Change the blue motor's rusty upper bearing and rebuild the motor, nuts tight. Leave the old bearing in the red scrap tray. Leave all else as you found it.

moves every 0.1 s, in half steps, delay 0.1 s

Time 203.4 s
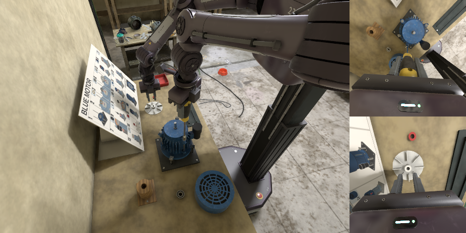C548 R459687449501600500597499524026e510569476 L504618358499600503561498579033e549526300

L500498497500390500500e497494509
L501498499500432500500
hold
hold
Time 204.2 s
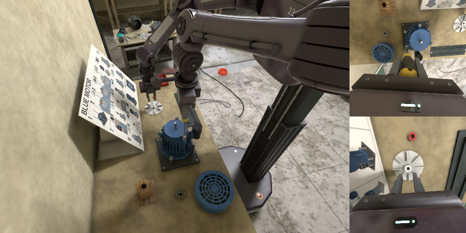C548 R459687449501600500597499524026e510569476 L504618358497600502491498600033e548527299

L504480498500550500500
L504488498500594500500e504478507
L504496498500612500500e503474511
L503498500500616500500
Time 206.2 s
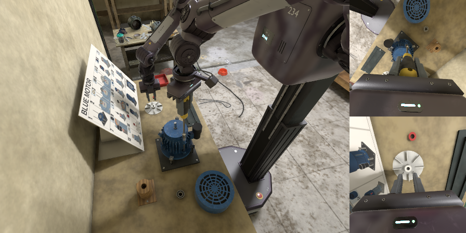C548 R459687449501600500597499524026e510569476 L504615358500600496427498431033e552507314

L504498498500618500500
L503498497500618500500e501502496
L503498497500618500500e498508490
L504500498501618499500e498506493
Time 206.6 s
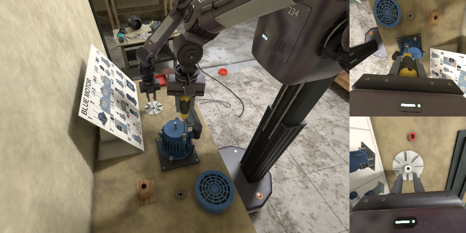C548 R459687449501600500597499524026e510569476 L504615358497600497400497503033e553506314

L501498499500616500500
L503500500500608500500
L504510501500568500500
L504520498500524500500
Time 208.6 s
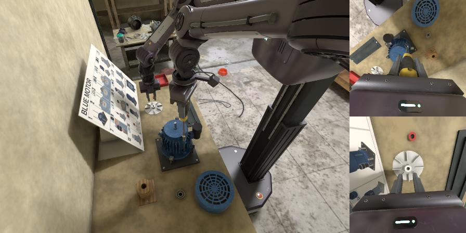C548 R459687449501600500597499524026e510569476 L504618358502600497469498405033e548520306

L504498498500382500500e496514496
L504498498500382500500e499504499
L503498500500382500500
L503498500500382500500e500508494
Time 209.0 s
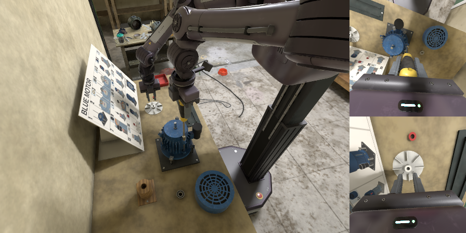C548 R459687449501600500597499524026e510569476 L504618358504600500545498411033e547523304

L503498497500382500500
L504498498500384500500e503504494
L504498498500382500500e503500497
L503496500500382500500
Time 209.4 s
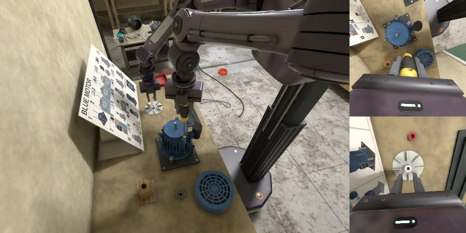C548 R459687449501600500597499524026e510569476 L504618358502600503599498490033e548525302

L503498500500382500500e498508496
L503500497500382500500e499504499
L503498497500382500500e499506499
L504498498500382500500e499500501
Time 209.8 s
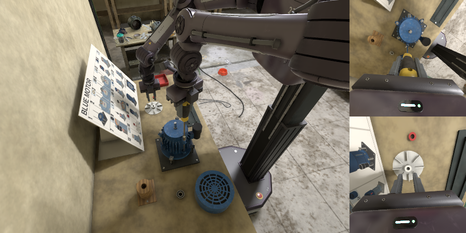C548 R459687449501600500597499524026e510569476 L504618358499600503577498563033e549526300

L503498497500382500500e497502503
L503496500500390500500
L504488498500432500500
L503480497500484500500
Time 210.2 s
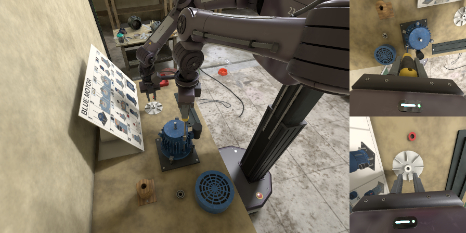C548 R459687449501600500597499524026e510569476 L504617358497600502495498600033e548527300

L503482500501546501500e504484504
L503488500501594501500e504480507
L504494498500614500500e503478511
L504498498500616500500
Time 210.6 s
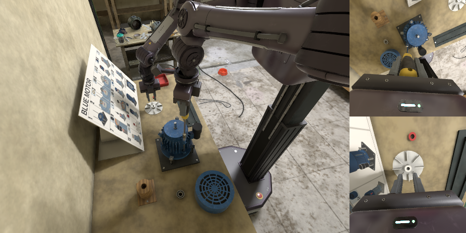C548 R459687449501600500597499524026e510569476 L504615358498600503538498593033e550524300

L504498498500616500500e500478517
L504498498500618500500
L503498500500618500500
L503498500500618500500
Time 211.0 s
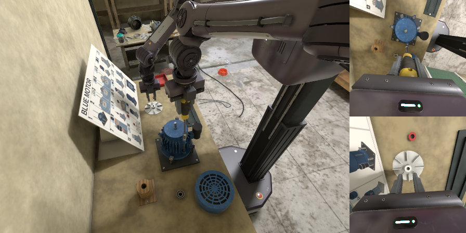C548 R459687449501600500597499524026e510569476 L504615358501600503596498529033e550519302

L503498497500618500500
L503498497501618501500
L504498498501618501500e501472528
L506498497500618500500
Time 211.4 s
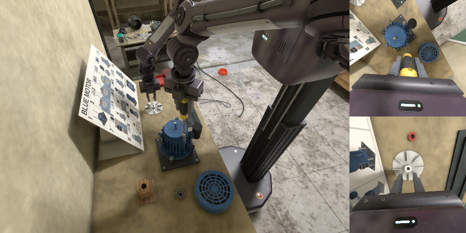C548 R459687449501600500597499524026e510569476 L504615358504600502583498444033e550515307

L504496498499618501500
L503498500501616501500e505472532
L503498497500616500500e505478527
L503498497500618500500e499492516
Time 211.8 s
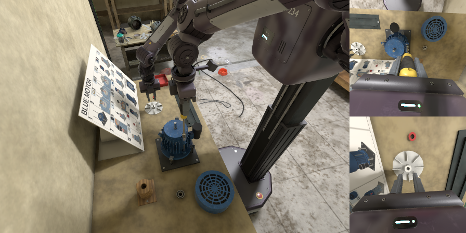C548 R459687449501600500597499524026e510569476 L504615358503600498519498402033e552508313

L503498497500618500500e497502503
L503498497500618500500e497502503
L503500497500618500500e499500501
L503498497500618500500e499502499
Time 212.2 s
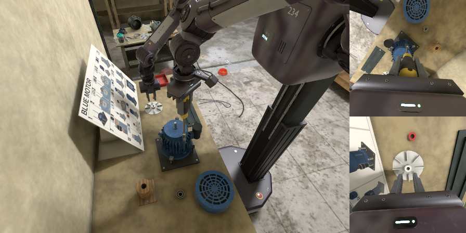C548 R459687449501600500597499524026e510569476 L504615358500600496427498432033e552507315

L504498498501618499500
L503498500501618499500e503498500
L503498500500616500500e498508490
L503498500500616500500
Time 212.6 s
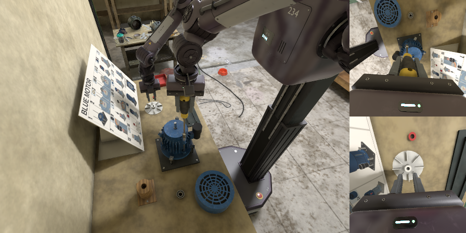C548 R459687449501600500597499524026e510569476 L504615358498600497401498514033e553506314

L503498497500618500500
L503500497500610500500
L504510498500568500500
L504520498500524500500
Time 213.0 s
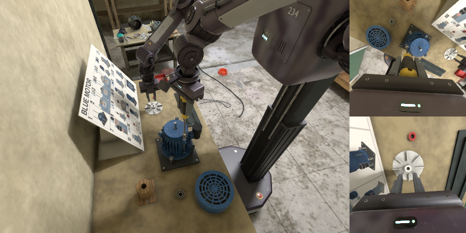C548 R459687449501600500597499524026e510569476 L504615358497600500443498582033e555503315

L503514500
L501504499
hold
hold
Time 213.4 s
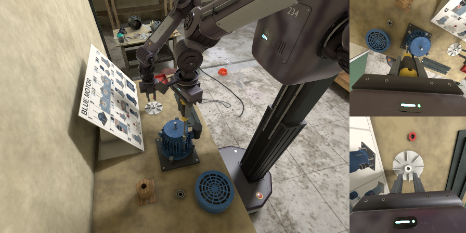C548 R459687449501600500597499524026e510569476 L504618358497600500446498584033e554504316

L504498498500450500500
L504498498500402500500
L503498497500384500500
L503498497500382500500
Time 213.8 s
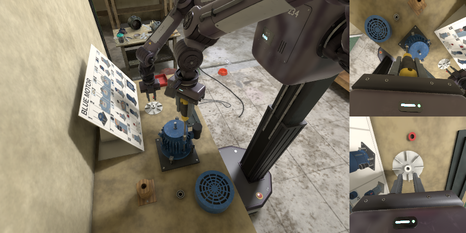C548 R459687449501600500597499524026e510569476 L504618358497600499420499560033e553507314

L504498498500384500500
L504498498499384501500e486526492
L504498498499382501500
L504498498501382501500
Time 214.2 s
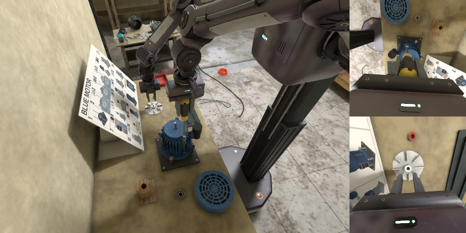C548 R459687449501600500597499524026e510569476 L504618358499600496403499475033e550513310

L504500498501382501500e487528490
L504500498500384500500
L503498500500384500500
L503498500500382500500
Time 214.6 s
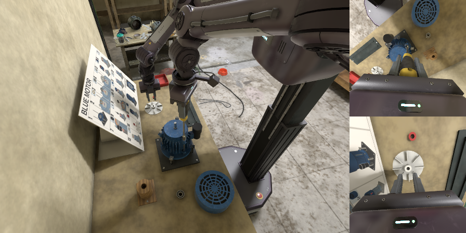C548 R459687449501600500597499524026e510569476 L504618358502600497459498409033e548518307

L504498498500382500500
L504498498500382500500e498508496
L504498498500382500500e500500500
L504498501500384500500e500508494
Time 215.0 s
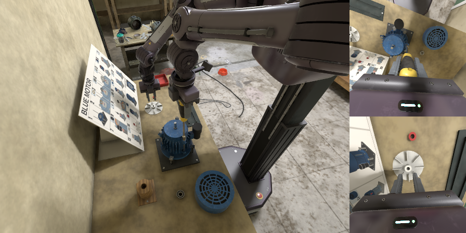C548 R459687449501600500597499524026e510569476 L504618358504600500546498411033e547523304

L504498501500382500500e500508494
L503498497500382500500
L503498497500382500500e501504496
L503500497500382500500e501500499
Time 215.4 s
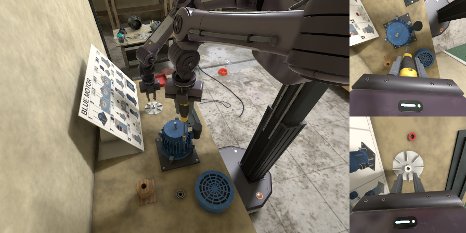C548 R459687449501600500597499524026e510569476 L504618358502600503600498490033e548525301

L503498500500384500500
L503498500500384500500e499504499
L504498498500382500500e499500501
L503496500500382500500e500500500
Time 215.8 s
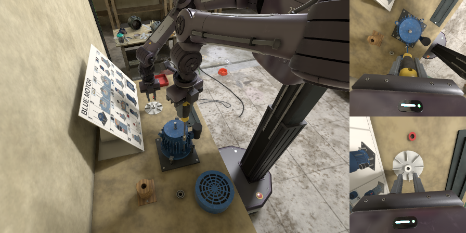C548 R459687449501600500597499524026e510569476 L504618358500600503578498563033e549526300

L503498497500382500500e497502503
L503496497500390500500
L504488498500432500500e499504499
L503480500500484500500e501494501
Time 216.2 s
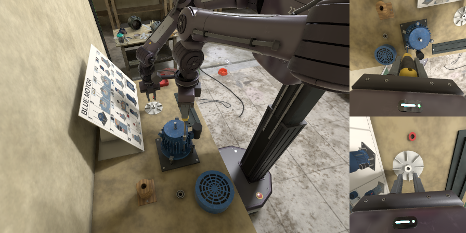C548 R459687449501600500597499524026e510569476 L504617358497600502502498600033e548527300

L504482498500546500500e504484504
L504490498500594500500e506478508
L504494498500612500500e503478511
L503496500500616500500
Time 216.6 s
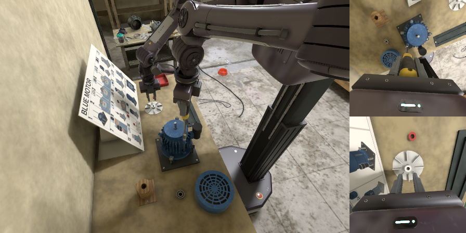C548 R459687449501600500597499524026e510569476 L504614358498600503538498593033e550523300

L503498500500618500500
L503500497500618500500
L503498497500616500500
L504498498500616500500e501476523
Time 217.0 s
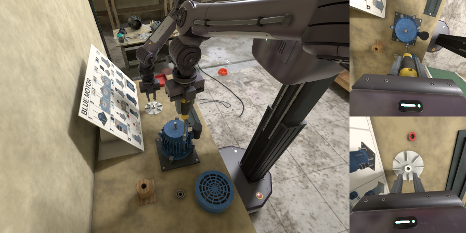C548 R459687449501600500597499524026e510569476 L504614358501600503592498539033e550519302

L504498498500618500500
L504496498500618500500
L504498498501618501500e502472530
L503498497501618501500
